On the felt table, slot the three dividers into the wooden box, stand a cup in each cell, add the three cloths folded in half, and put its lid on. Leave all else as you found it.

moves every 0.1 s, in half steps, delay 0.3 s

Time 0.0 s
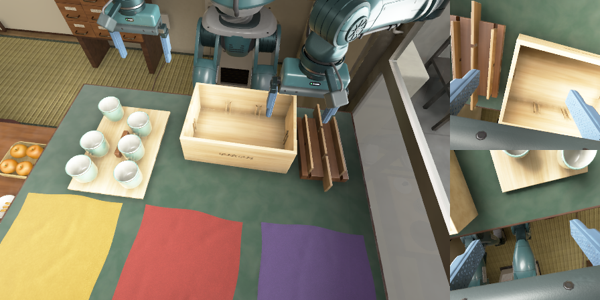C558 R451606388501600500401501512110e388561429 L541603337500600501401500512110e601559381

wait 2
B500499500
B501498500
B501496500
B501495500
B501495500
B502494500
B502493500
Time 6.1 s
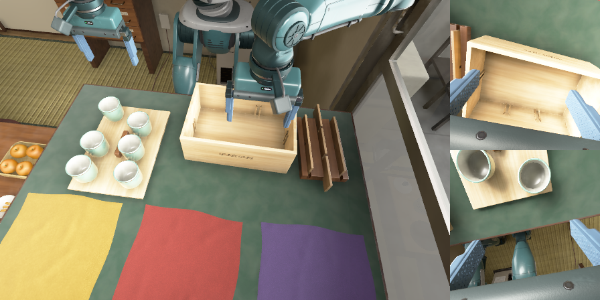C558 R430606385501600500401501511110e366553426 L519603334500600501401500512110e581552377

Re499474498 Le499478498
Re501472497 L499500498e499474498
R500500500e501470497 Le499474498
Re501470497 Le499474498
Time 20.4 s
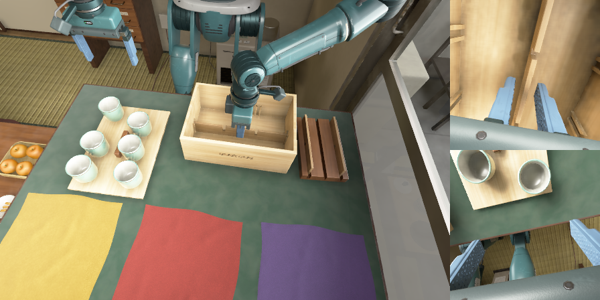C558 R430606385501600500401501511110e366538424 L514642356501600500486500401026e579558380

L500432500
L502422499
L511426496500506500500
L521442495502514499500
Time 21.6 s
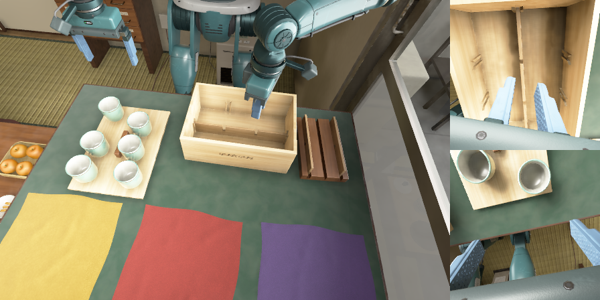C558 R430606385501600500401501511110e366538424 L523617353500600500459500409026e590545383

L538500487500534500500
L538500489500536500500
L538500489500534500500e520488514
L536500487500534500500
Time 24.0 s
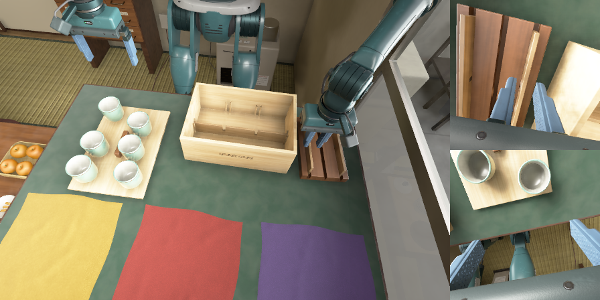C558 R430606385501600500401501511110e366538424 L561636340500600501400500508023e603548394

L499514498
L500506500
hold
hold
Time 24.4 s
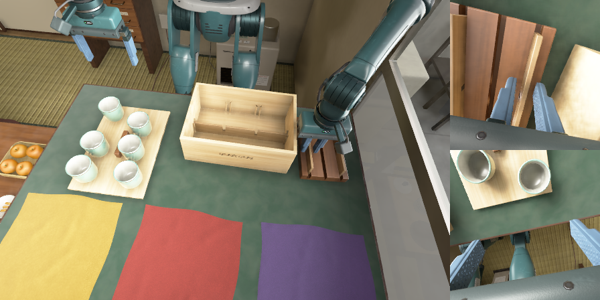C558 R430606385501600500401501511110e366538424 L561642340500600501400500507023e601550393

L500498500500500500477
hold
hold
hold
hold
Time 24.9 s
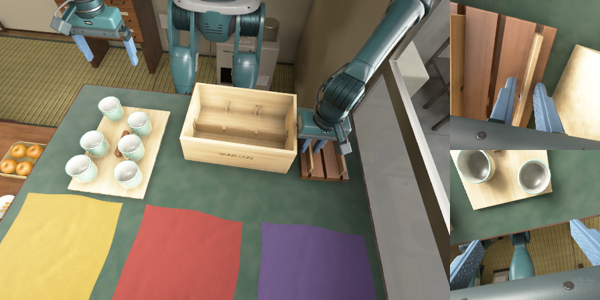C558 R430606385501600500401501511110e366538424 L561642340500600500400500508019e601551392

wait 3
L500492500
L500480500
L500468500
L500462500
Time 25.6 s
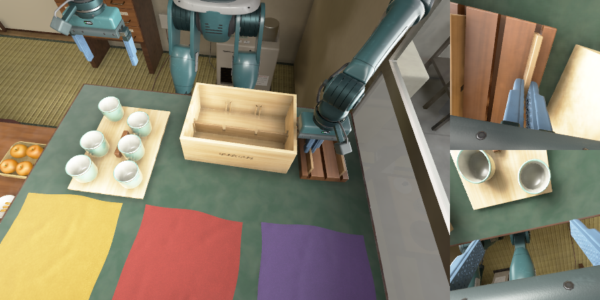C558 R430606385501600500401501511110e366538424 L561642340500600501400500507005e601551392

L500458500
L498454501
L500442500
L500430500
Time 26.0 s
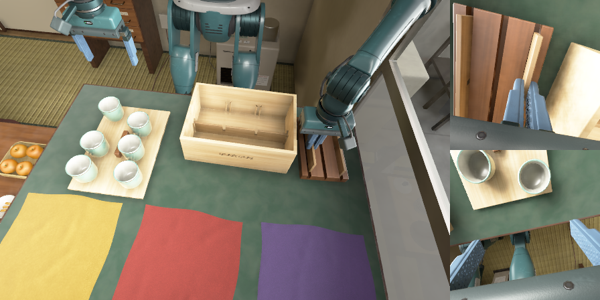C558 R430606385501600500401501511110e366538424 L561637340500600500400500507005e603548393

L500422500
L496422501
L479436505
L457452509500502500500e488480485
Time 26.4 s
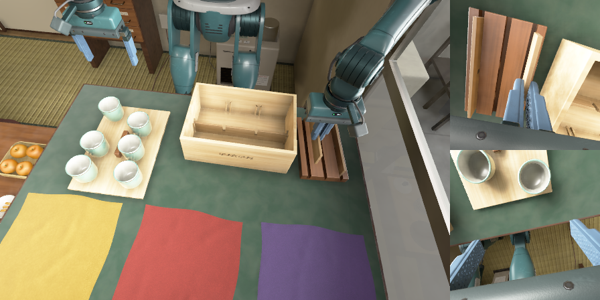C558 R430606385501600500401501511110e366538424 L561624340500600500400500507005e606544395

L432474511e479486476
L418492514500502500500e466494465
L412502516500504500500
L412502514500504500500
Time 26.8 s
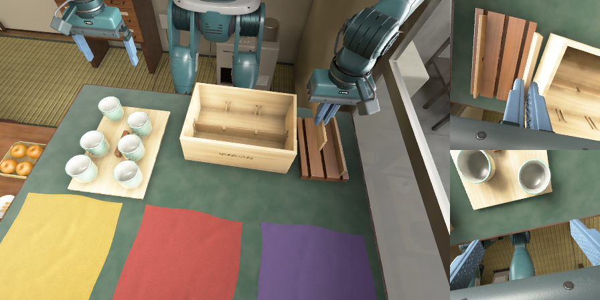C558 R430606385501600500401501511110e366538424 L556610341500600500400500508005e606539395

L410502515
L412502514500502500500
L412502516500504500500
L412500516
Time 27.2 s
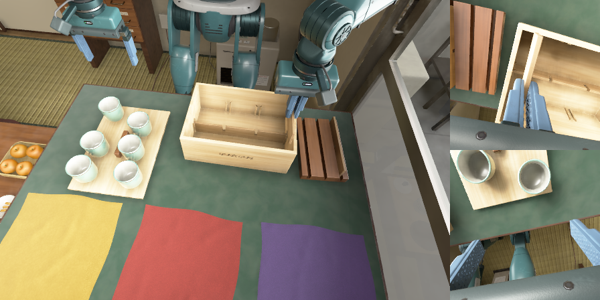C558 R430606385501600500401501511110e366538424 L538609344500600500401500510005e598538388

L412500516501504502500
L416502515
L426504513
L442506510498502501500
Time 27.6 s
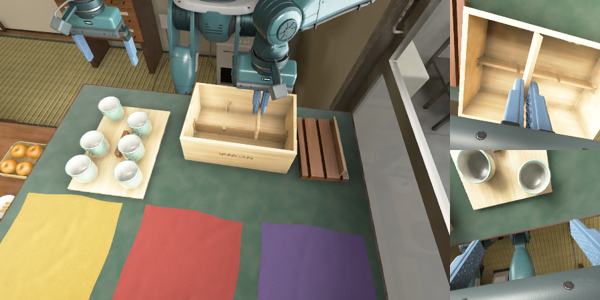C558 R430606385501600500401501511110e366538424 L519610348501600500401501512005e586540380

L462512507
L480520503500502500500
L492524501
L498522501
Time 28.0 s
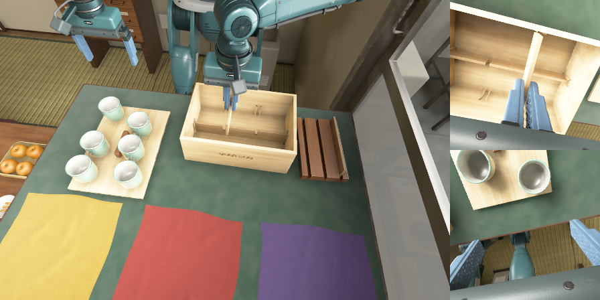C558 R430606385501600500401501511110e366538424 L504610350500600500401500514005e574541374

L500514500
hold
hold
hold
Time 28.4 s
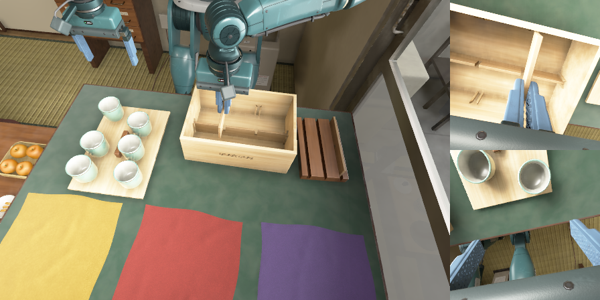C558 R430606385501600500401501511110e366538424 L501615351500600500401500515005e571544374

L500504500
L500508500501498502500
L498512501
L500514500
L500518500
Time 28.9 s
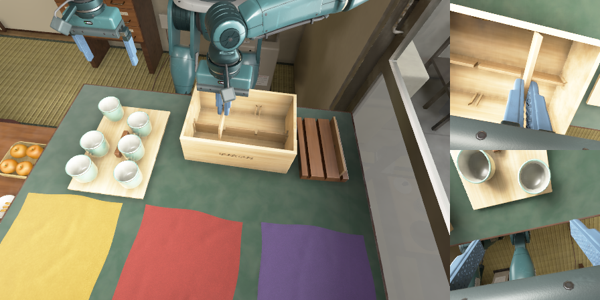C558 R430606385501600500401501511110e366538424 L501616351500600500401500515005e571544374

L500522500
L500526500
L500528500
L500530500
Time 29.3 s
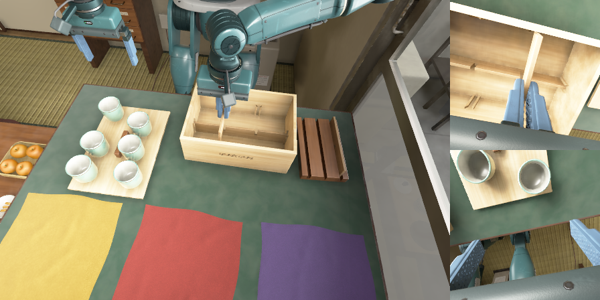C558 R430606385501600500401501511110e366538424 L501619351499600501401499514005e571546374

L500528500
L500524500e493502498
L500520500e493502498
L499516498
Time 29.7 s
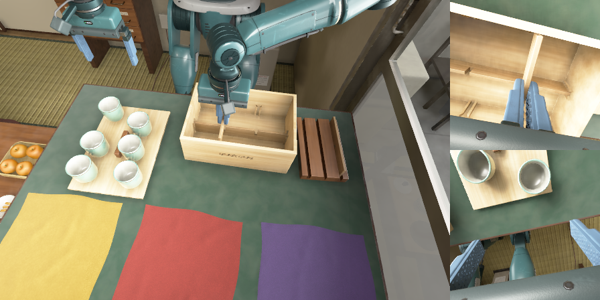C558 R430606385501600500401501511110e366538424 L501626351499600501401499514005e570549374

L500518500
L500518500
L500518500
L500518500
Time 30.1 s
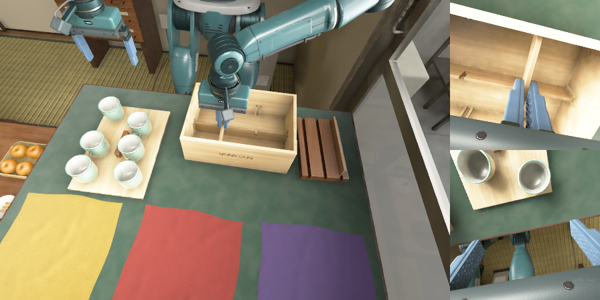C558 R430606385501600500401501511110e366538424 L501629351499600500401499514005e569550374

L500518500
L500518500
L500518500
L500518500
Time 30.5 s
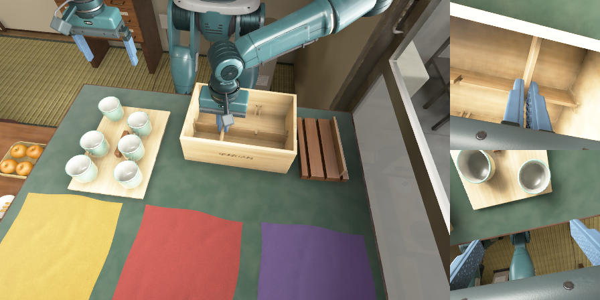C558 R430606385501600500401501511110e366538424 L501634351499600501401499514005e569552374

L500518500
L500518500
L500518500
L500516500
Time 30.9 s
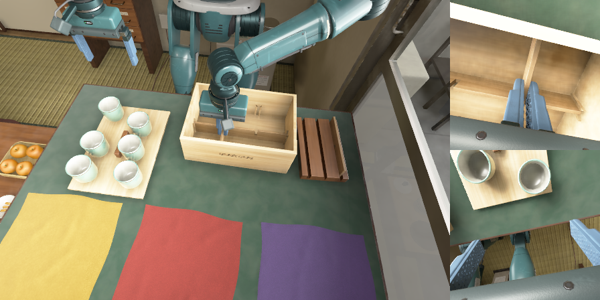C558 R430606385501600500401501511110e366538424 L501638351499600500401499514005e568554374

L500514500
L500508500
L500504500
hold
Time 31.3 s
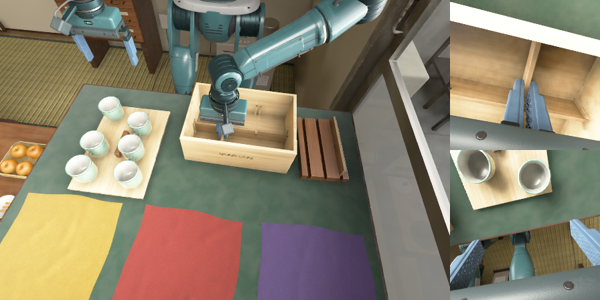C558 R430606385501600500401501511110e366538424 L501641351499600500401499514005e567556375

hold
L500502500500500500521
hold
hold
hold
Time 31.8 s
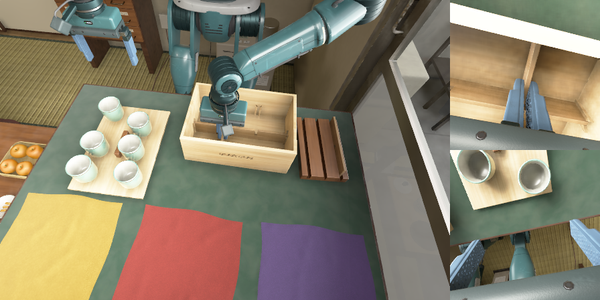C558 R430606385501600500401501511110e366538424 L501642351499600501401499514005e567557375

hold
hold
hold
hold
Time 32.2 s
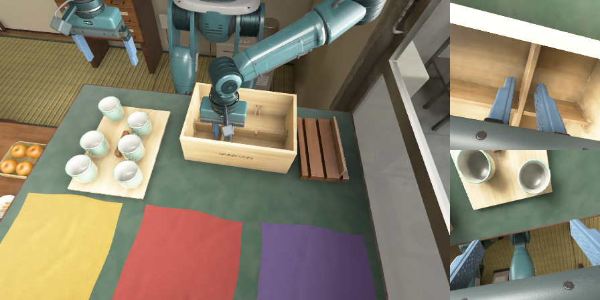C558 R430606385501600500401501511110e366538424 L501642351499600501401499514026e566557375

L500490500
L500478500
L500462500
L500448500
L500434500
L504426501
L520424497
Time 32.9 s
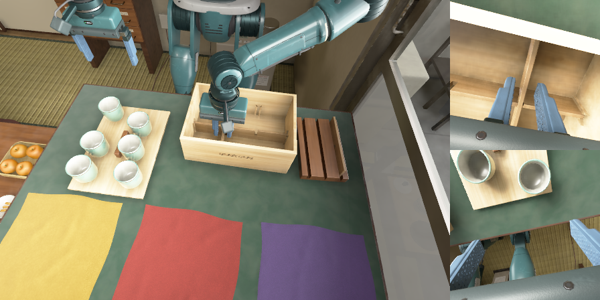C558 R430606385501600500401501511110e366538424 L501638351499600501401499514026e568555375

L540430494
L567456491
L587484488499498498500
L595500486
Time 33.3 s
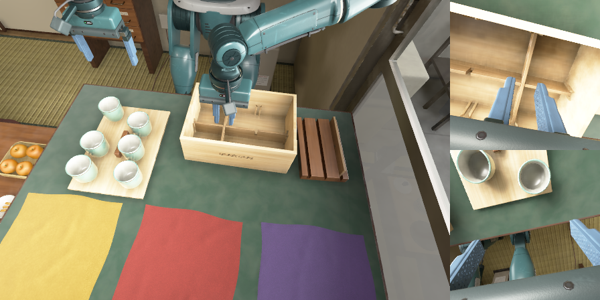C558 R430606385501600500401501511110e366538424 L503623351499600500401499514026e572547374

L595502486500498500500
L597502485
L597502485502496499500
L597502485
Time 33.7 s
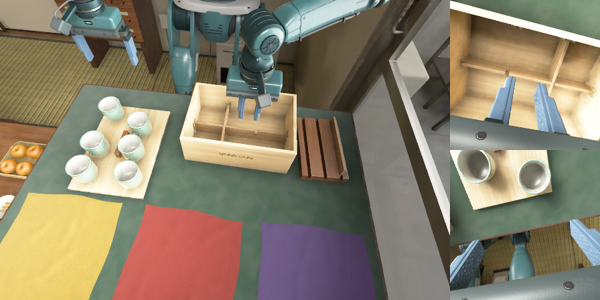C558 R430606385501600500401501511110e366538424 L519617348500600500401500513026e586543380

L595502488
L597502487500498500500e547490543
L598502484e539486537
L594502484499498498500e534492537
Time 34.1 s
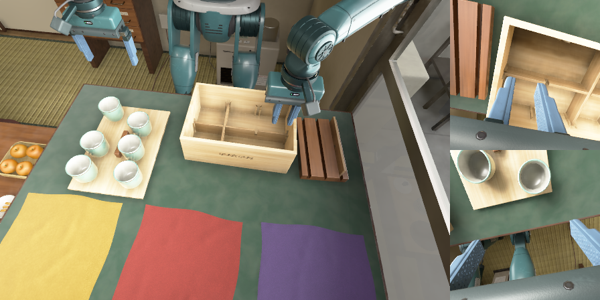C558 R430606385501600500401501511110e366538424 L540618345500600501401500511026e598542388

L595502486499498498500
L593506486500496500500
L588512486
L570526488
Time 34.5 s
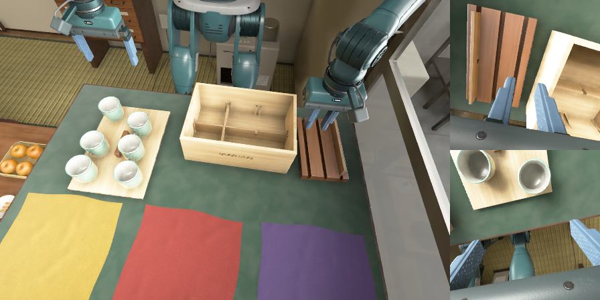C558 R430606385501600500401501511110e366538424 L558618342499600500401499510026e607540397

L549542493
L527556497
L509560497499500498497
L501556497
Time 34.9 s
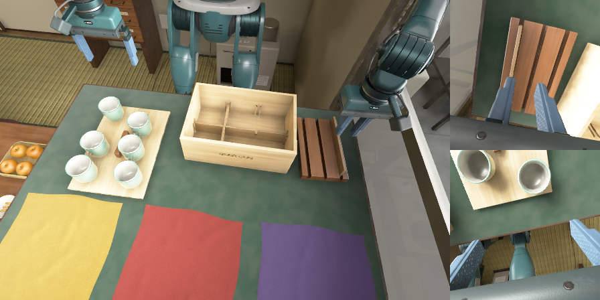C558 R430606385501600500401501511110e366538424 L578621339499600500400499508026e611541402

L500548500
L501540502
L500536500
L499528498
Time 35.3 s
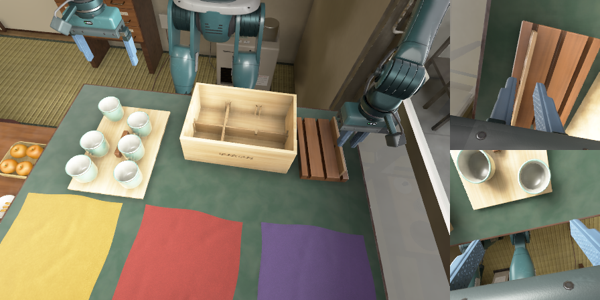C558 R430606385501600500401501511110e366538424 L581633338500600500400500508023e610546401

L500522500
L500514500
hold
hold
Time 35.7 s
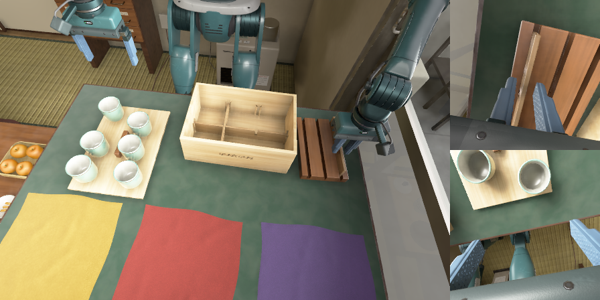C558 R430606385501600500401501511110e366538424 L581640338500600500400500508023e608549399

hold
L498498501500500500489
hold
hold
hold
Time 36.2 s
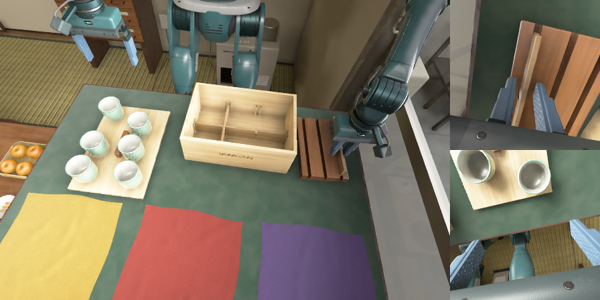C558 R430606385501600500401501511110e366538424 L581642339500600500400500508023e607550399

L500500500500498500488
hold
L500500500500500500500
hold
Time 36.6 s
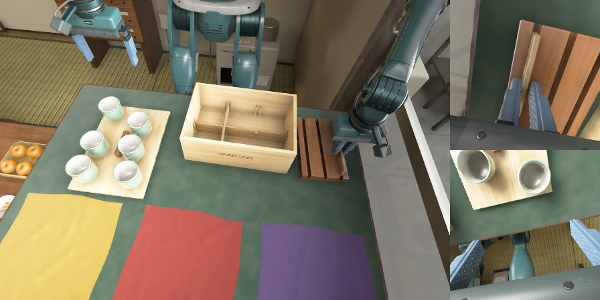C558 R430606385501600500401501511110e366538424 L581642339500600500400500508012e607549399

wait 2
L500492500
L500480500
L500468500
L500460500
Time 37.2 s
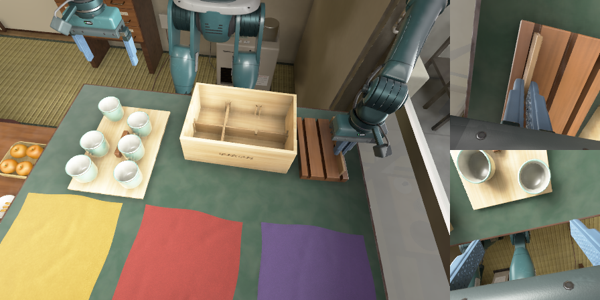C558 R430606385501600500401501511110e366538424 L581642339500600500400500508005e607549399

L498456501e508478506
L494452500e508474506
L492440503
L490428501
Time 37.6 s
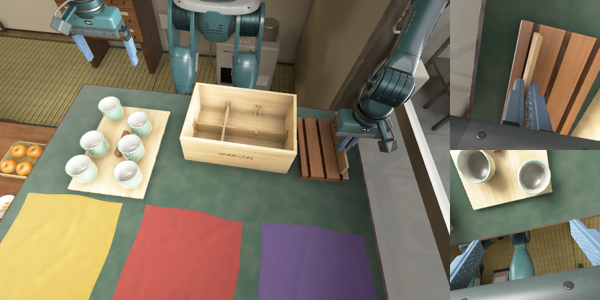C558 R430606385501600500401501511110e366538424 L581636339500600500400500508005e609547400

L486422503
L480424503
L460438506
L439456509500502500500
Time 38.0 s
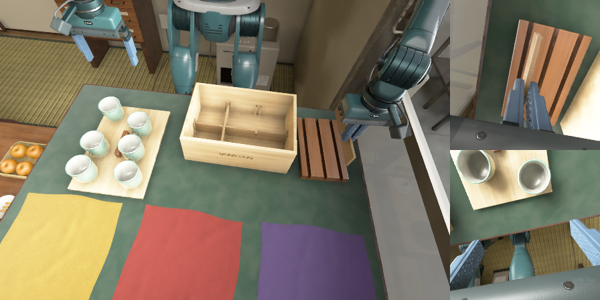C558 R430606385501600500401501511110e366538424 L580623339500600500400500508005e611542402

L422478513500504500500
L414494514
L409500513500504500500
L410502515e464498460
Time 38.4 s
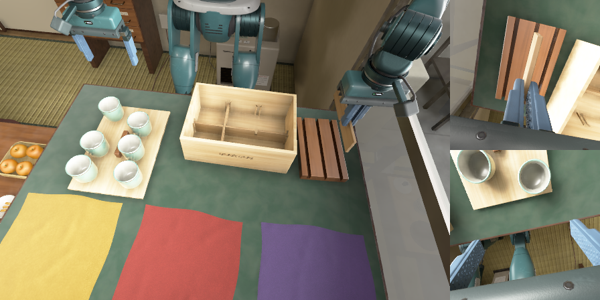C558 R430606385501600500401501511110e366538424 L572610340500600500400500508005e611538402

L410502515501504502500e459496457
L408502516501504502500
L409502513500504500500
L411502512500504500500
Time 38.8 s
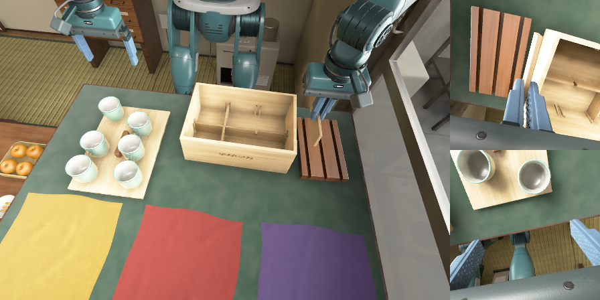C558 R430606385501600500401501511110e366538424 L553609343501600500401501511005e606538395

L424502512
L438504511
L460514508500502500500
L478522504
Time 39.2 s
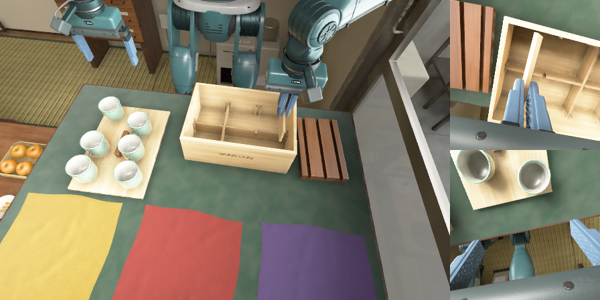C558 R430606385501600500401501511110e366538424 L534610346500600500401500513005e596539386

L492524501
L497522499
hold
hold
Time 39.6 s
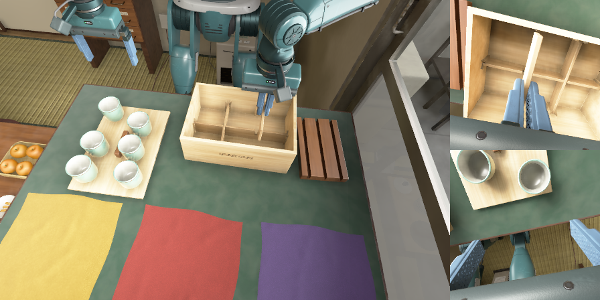C558 R430606385501600500401501511110e366538424 L524613348501600500401500515005e590541382

L500500500
hold
hold
L502504499501500502500
L501508497
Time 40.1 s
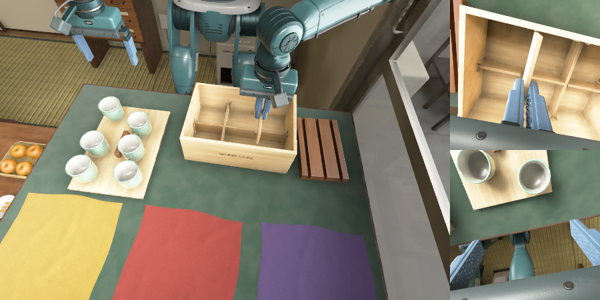C558 R430606385501600500401501511110e366538424 L524616348500600500401500515005e589542381

L499512498
L498514501
L500518500
L500522500
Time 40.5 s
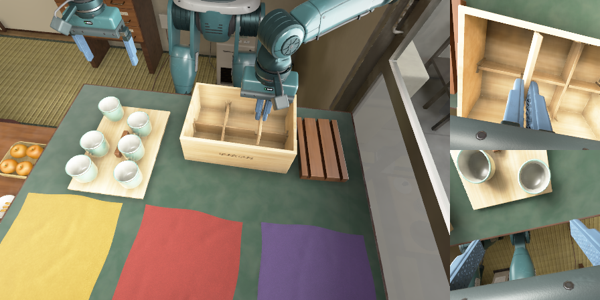C558 R430606385501600500401501511110e366538424 L524617347499600500401499515005e589543382

L500526500
L500530500
L500530500
L500528500
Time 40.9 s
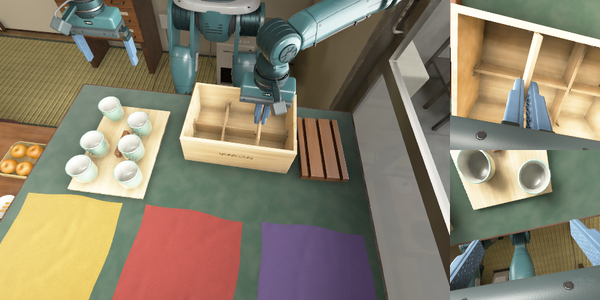C558 R430606385501600500401501511110e366538424 L524621347500600500401499515005e589544381

L500524500
L500520500
L500518500
L500518500
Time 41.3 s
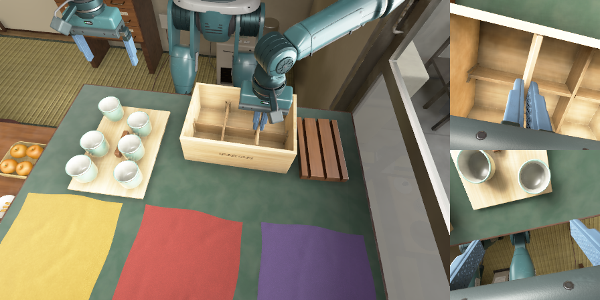C558 R430606385501600500401501511110e366538424 L524627347500600500401499515005e587547381

L500518500
L500518500
L500518500
L500518500
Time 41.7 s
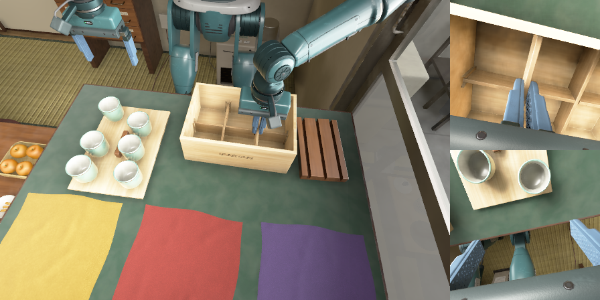C558 R430606385501600500401501511110e366538424 L524630348500600500401499515005e587549381

L500518500
L502518499e497504499
L502518499e497504499
L500516500e495504498
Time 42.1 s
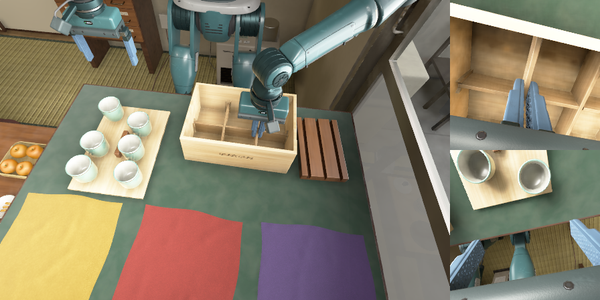C558 R430606385501600500401501511110e366538424 L524635348500600500401499515005e586551381

L500518500
L500518500
L500518500
L500514500
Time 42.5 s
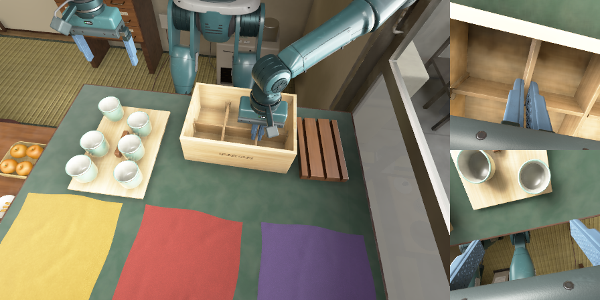C558 R430606385501600500401501511110e366538424 L524639348499600500401499514005e585552381

L500508500
hold
hold
L500502500500500500521
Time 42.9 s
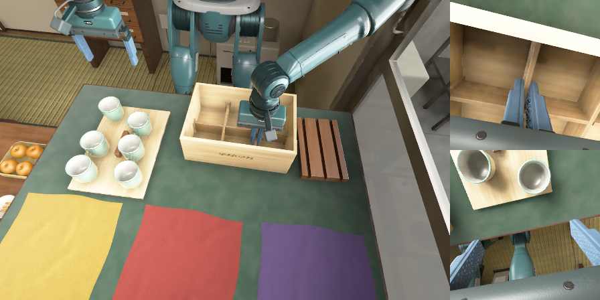C558 R430606385501600500401501511110e366538424 L524642348500600500401499515005e584554381

hold
hold
hold
hold
hold
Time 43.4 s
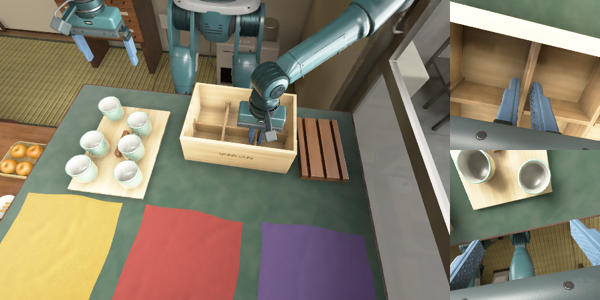C558 R430606385501600500401501511110e366538424 L524642348500600500401500515019e584554381

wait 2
L500490500
L500480500
L500464500
L500450500
L500438500
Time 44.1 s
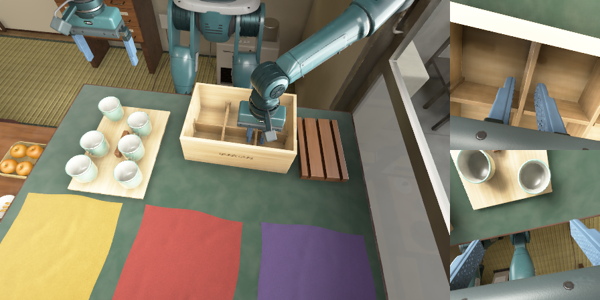C558 R430606385501600500401501511110e366538424 L524642348500600500401500515026e584554381

L502430499500500500500
L506420494
L513418483
L530434464
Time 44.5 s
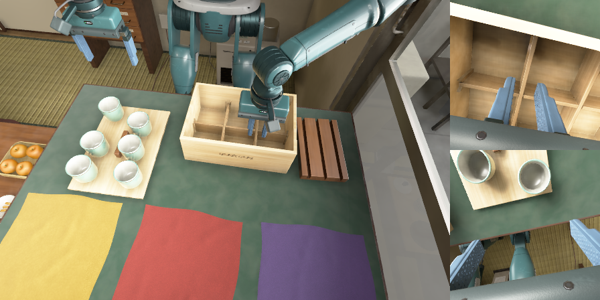C558 R430606385501600500401501511110e366538424 L524632348499600500401499515026e586549381

L546456445500498500500
R500500500 L557474433
L559484428
L561488427
